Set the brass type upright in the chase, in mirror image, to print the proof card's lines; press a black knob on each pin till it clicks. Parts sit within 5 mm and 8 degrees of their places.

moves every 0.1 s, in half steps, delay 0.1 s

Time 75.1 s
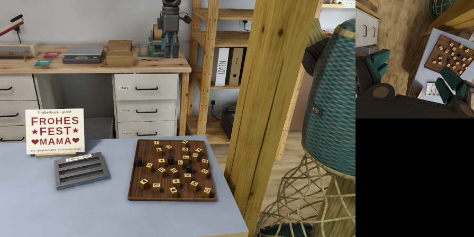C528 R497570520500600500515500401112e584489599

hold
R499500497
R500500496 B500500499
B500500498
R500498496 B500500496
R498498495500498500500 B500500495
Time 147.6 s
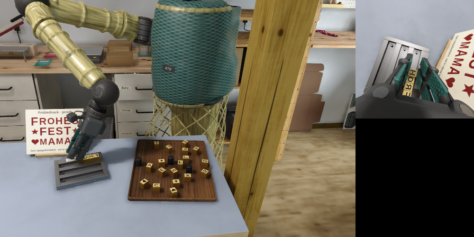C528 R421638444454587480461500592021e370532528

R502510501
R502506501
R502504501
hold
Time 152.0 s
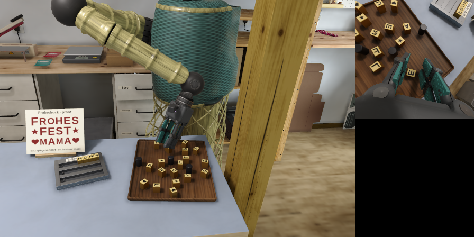C528 R497639466462587468435500576034e415530495

hold
R500504500
R498502499500500500466
R500500500
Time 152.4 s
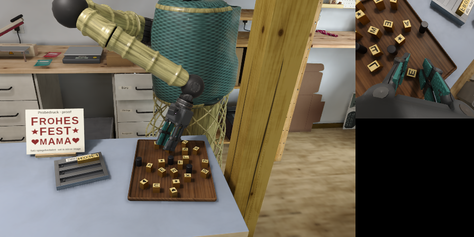C528 R497640466462587468435500576034e415531495

hold
hold
hold
hold
R500482500
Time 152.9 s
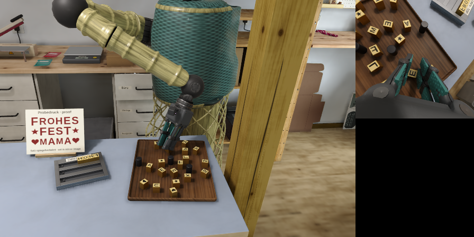C528 R497640466462586468435500576021e415531495

R498464499e486478511
R488452497500502500500e477474518
R473450492500504500500e467470525
R436458481500508500500e444472539
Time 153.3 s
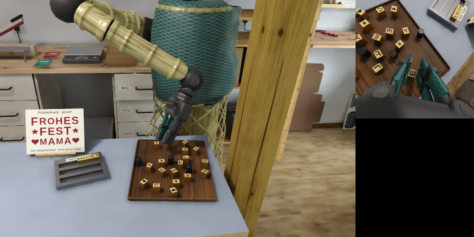C528 R494631465461587468436500577021e411525499

R402468470500512500500e420478552
R381478463500512500500e411486559
R375486462500512500500e412492562
R375490462499514502500e419498560
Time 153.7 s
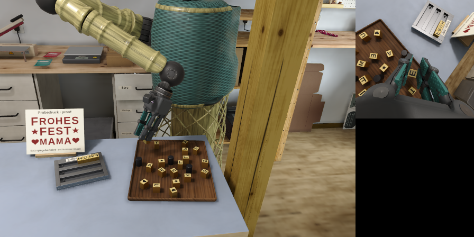C528 R470626458459587472443500582021e393522511

R375494462499514502500e426502559
R375498462500514500500e431504557
R373502462500514500500e440508552
R375506461499512502500e443514549
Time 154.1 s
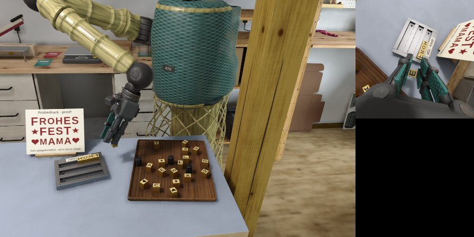C528 R442626450457587477452500588021e377523524

R379508462497512501500e452516544
R394512467497512501500e463516534
R415518474499510502500e476516520
R452522485e489516506
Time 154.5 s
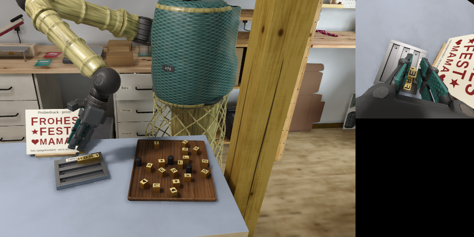C528 R418629443454587480460500592021e369527532

R485522495e496512498
R500514500e500510496
R503504499e502504496
hold
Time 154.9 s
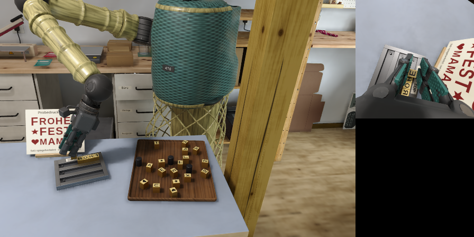C528 R416632442454586480460500592021e368529531

hold
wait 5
R503506499
R501514498
R501520498
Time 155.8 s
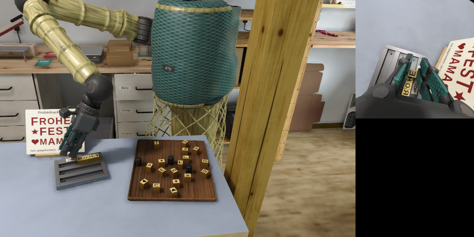C528 R416633442454586480460500592021e368530531

R502524501
R504522502
R504520502e498516495
R504514502
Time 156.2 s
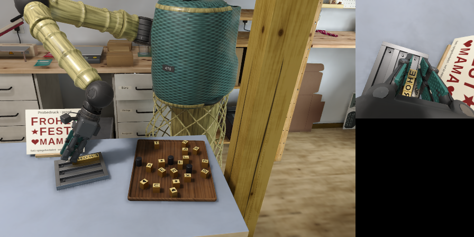C528 R416638442453586480460500592021e369532529

R504512502
R504508502501500498500
hold
hold
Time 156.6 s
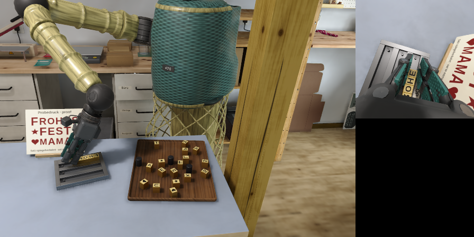C528 R416640442453586480461500592021e369533529

R504502502501500498510
R504502502501500498505
hold
R500500500
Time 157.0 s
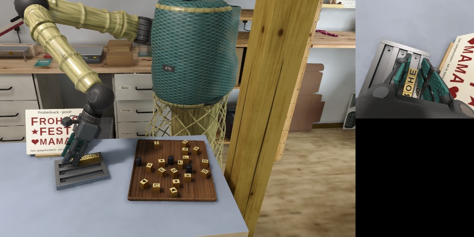C528 R417640442454587480460500592026e369533528

R500492500
R500478500500502500500
R514468502500510500500e508486497
R540464504500524500500e529488473
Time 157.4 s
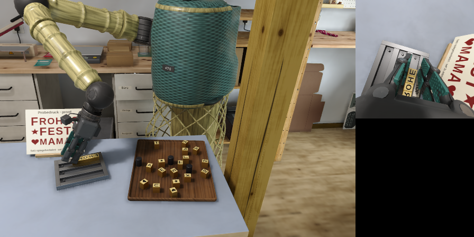C528 R418636443454587482463500593026e369531529

R574466506500542500500e554488447
R604470506500558500500e576494426
R623478508502564501508e589504417
R629484509502566501500e593512418
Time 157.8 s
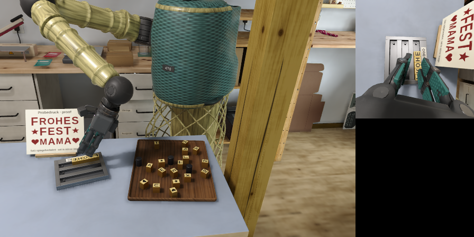C528 R438630444450587500501500600031e384530515

R629486511502568501500e592516425
R630490511500568500500e588518434
R631492510500566500500e583526440
R631494510500566500500e580526448
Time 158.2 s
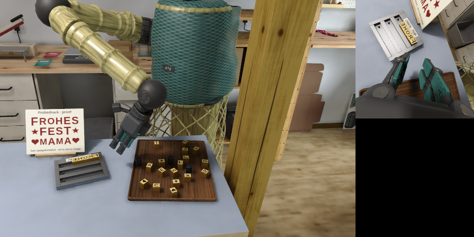C528 R466627446456587524549500587034e403534500

R631496510500568500500e574524456
R630498511501568498500e570524461
R631498510501566498500e565522467
R629500509501566498500e559526471
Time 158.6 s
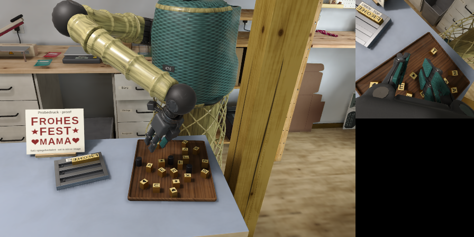C528 R495626448473587542585500552034e419539491

R629504509501568498500e554522476
R629506509500568500500e551522479
R619508508500562500500e542518484
R598512506499552497500e532516488
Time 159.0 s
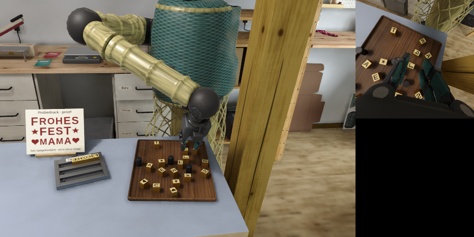C528 R523628450496586550600501506034e431543487

R566518503499536497500e518514493
R532522501499520497500e506514496
R509518500e499512497
R500510500
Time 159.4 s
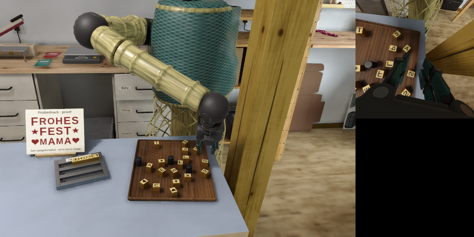C528 R532631451505586550599500489034e434546485

R500504500
hold
hold
hold
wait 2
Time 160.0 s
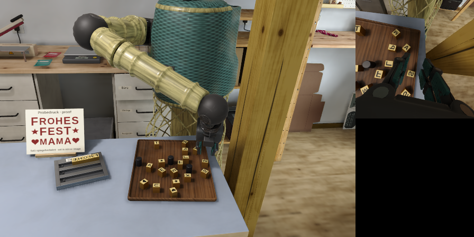C528 R532632451506587550599500489034e433546485

R497500501
hold
hold
hold
R501510494500502500500
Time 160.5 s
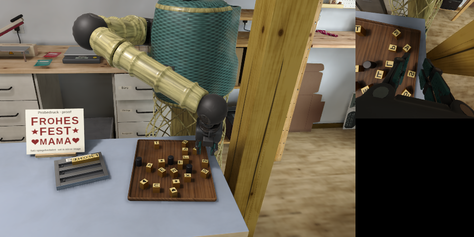C528 R531632451506587550599500489034e433546485

R500520489
R501528494
R501530498
R500526500e502520496
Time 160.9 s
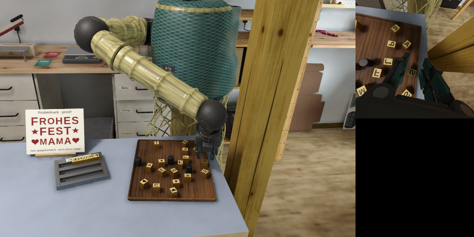C528 R532638449506586550599500488034e434549485

R500518500
R500510500
hold
hold
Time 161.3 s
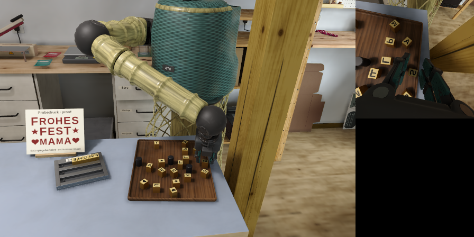C528 R532640449506586550599500488034e434551484

R500500500500500500466
hold
hold
hold
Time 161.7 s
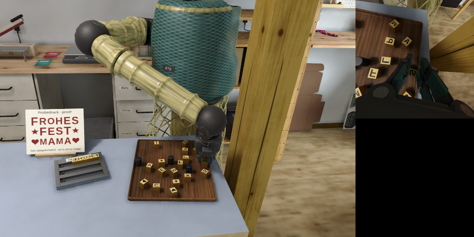C528 R532640449506586550599500488021e434551484

hold
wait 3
R500484500
R498466499
R492456499500494500500e493476506
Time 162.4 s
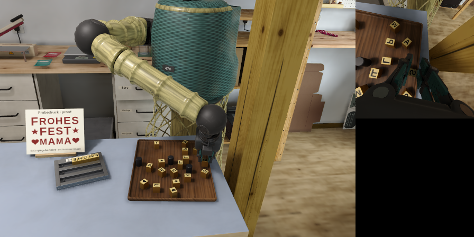C528 R531637449506586550599500488021e434549485

R478454499500486500500e491480505
R446462498500470500500e481476509
R410470496500454500500e468476512
R385478493500444500500e456482516
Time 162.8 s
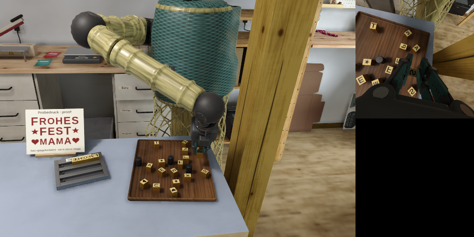C528 R520629449496587550600499509021e429544487

R375484491499438502500e452478520
R371490491501436503500e451476522
R372492492501434503500e445476526
R371494491499434502500e441472531
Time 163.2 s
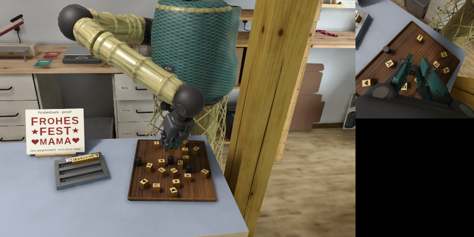C528 R489626447471587540581499559021e417539492

R371496489499436502500e453440538
R371496489499436502500
R371496489499436502500
R371500491500436500500e425472552
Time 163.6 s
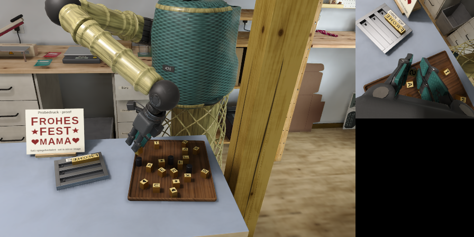C528 R465625445457587525550500586021e405528501

R370502489500436500500e415482559
R371504489500436500500e415484565
R375504491499434502500e413484573
R375506491499436502500e411490579
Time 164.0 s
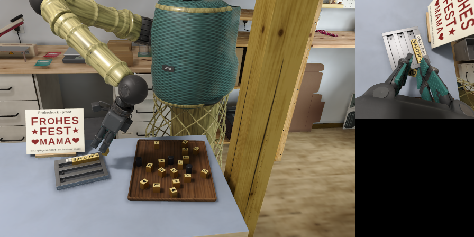C528 R437626443450587503505500600021e386525515

R380510491500438500500e411496583
R397514492500446500500e426502574
R422516494498458499500e443508560
R456518496498476499500e464510537
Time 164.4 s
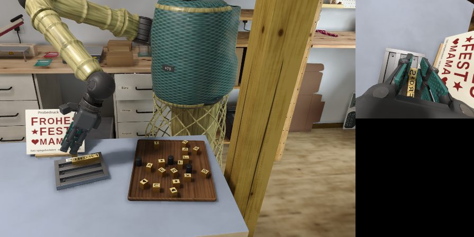C528 R414629441453587483465500594021e370525531

R483518499500490500500e486510511
R498514499
hold
hold
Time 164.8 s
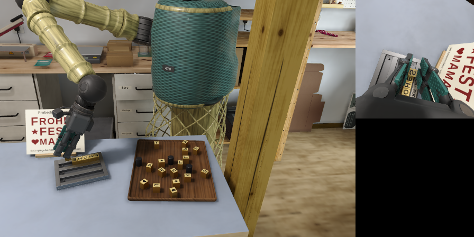C528 R412632441454587481461500592021e369527532

R500500500500498500500
hold
hold
hold
hold
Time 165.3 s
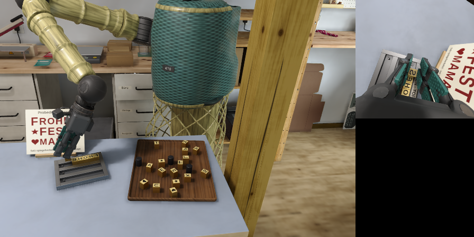C528 R412632441454587481460500592021e369527532

hold
R503498499
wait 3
R500506500
R500514500
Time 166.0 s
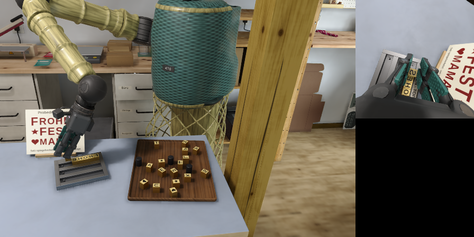C528 R412632440454587481461500592021e369527532

R502520501
R502522501
R504522502e499518493
R504520502
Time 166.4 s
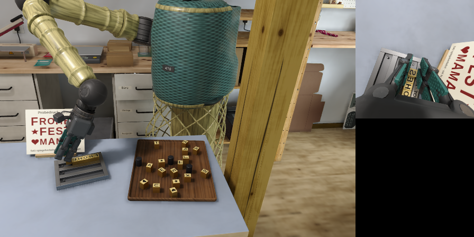C528 R412637441454587481461500592021e369529530

R502514501
R502510501
R504506502
R504504502
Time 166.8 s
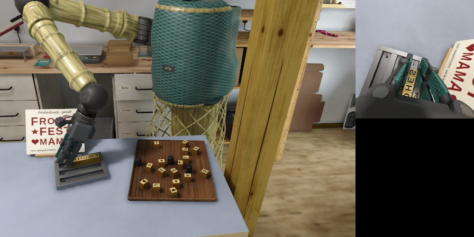C528 R413640441454587480461500592021e369531529

hold
hold
R502504501501500498510
R502504501501500498505
hold
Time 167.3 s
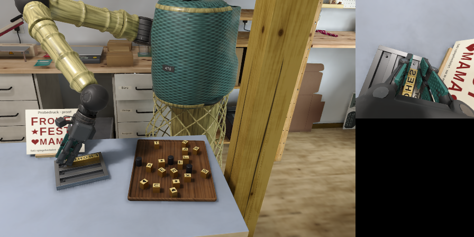C528 R413640441454587481461500592030e369531529

hold
R502492501
R502478501
R513468495500494500500e502482505
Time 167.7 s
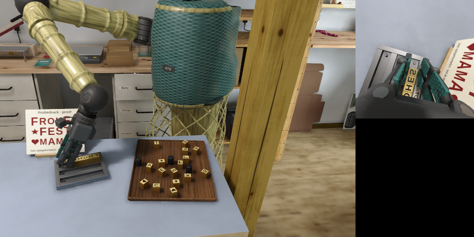C528 R413638441454587481460500592026e369530530

R537462490500482500500e506482501
R567464481501470498508e515482491
R596468475502460496500e528484477
R616476470502452496500e536488468
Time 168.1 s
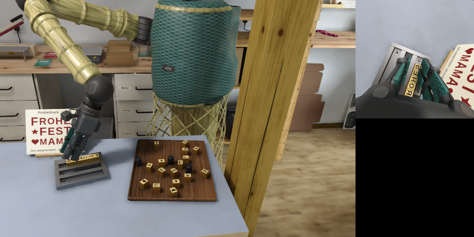C528 R423631438459587474446500584034e373526527

R623482469502450496500e541492461
R620488470503452497500e542496459
R621490468501452498500e545500457
R621494468500450500500e547504457
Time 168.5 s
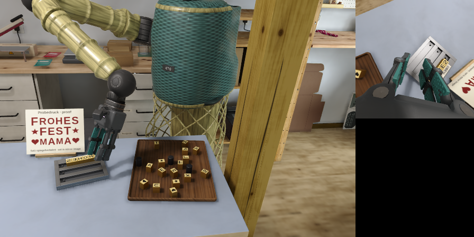C528 R449628431472589463419499559034e383524518

R623494469498450499500e547508457
R623496469498450499500e550510456
R624498467498450499500e552510457
R621502468496452498500e553516458
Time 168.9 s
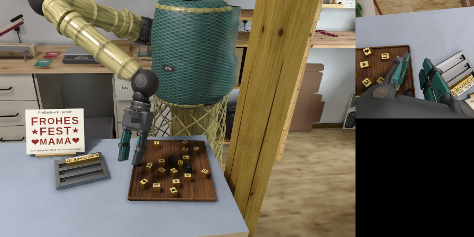C528 R476627424487588455403499526034e394526509

R621504468495452498500e551522459
R609508471495456498500e547524462
R588514478496462498500e540524468
R559516484496474498500e528524477
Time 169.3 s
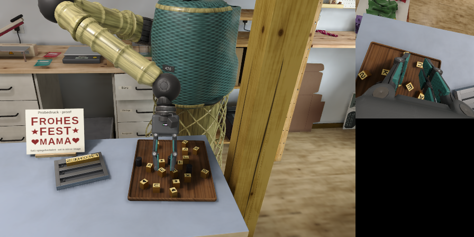C528 R501628418503587451400500492034e405530500

R529520493498486499500
R508518497
hold
R500504500
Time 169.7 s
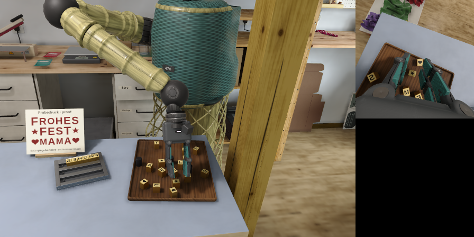C528 R507632416508587451401500483034e407533498

hold
hold
hold
hold
R495508502
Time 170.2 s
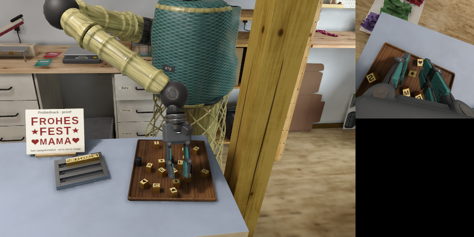C528 R507632416508587451401500483034e407533498

R491518505500502500500
R494526504e495518498
R497530501500502500500e498522495
R500528500e501520494
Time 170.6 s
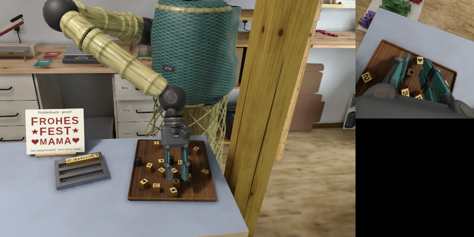C528 R505637417508587451401500484034e406536498

R502520501
hold
hold
R500500500
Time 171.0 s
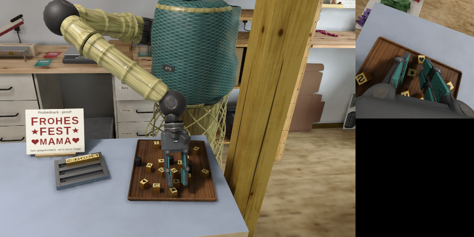C528 R505640417508587451401500485034e407538497

R500500500500500500466
hold
hold
hold
hold
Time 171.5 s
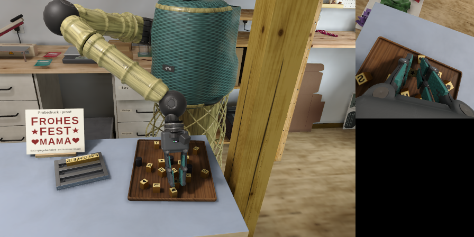C528 R505640417508587451401500485021e407538497

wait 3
R500482500
R497464501500502500500
R487450505500510500500e492468514
R469448511500522500500e483470519
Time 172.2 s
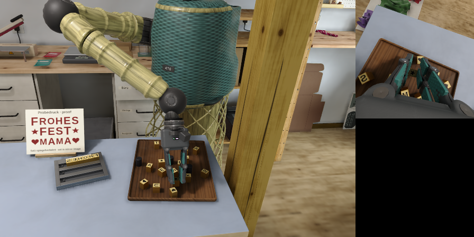C528 R505635417507587451401500486021e406533499

R431456522502542501500e473464527
R395468535504558500500e462462536
R377478542504566500500e454468541
R370486543504568502500e454474541
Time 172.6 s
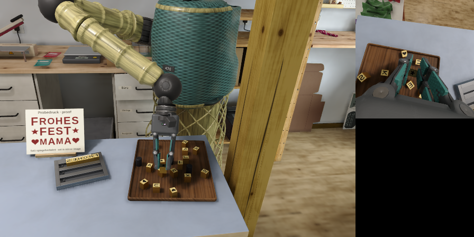C528 R488626423491587452402501520021e397526506

R370496543502570501500e457480538
R370500543501570503500e457486538
R369506545500570504500e461492535
R371510544498570504500e461496533
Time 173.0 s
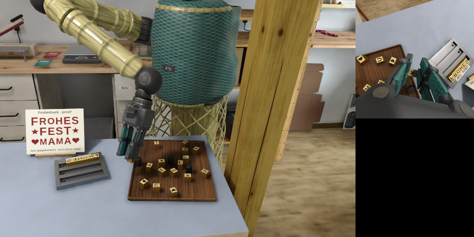C528 R460626432469588463424501565021e387523515

R387514538498562504500e466502527
R410520530501550503500e471510520
R448524519501532503500e486512507
R479524508501514503500e498514495
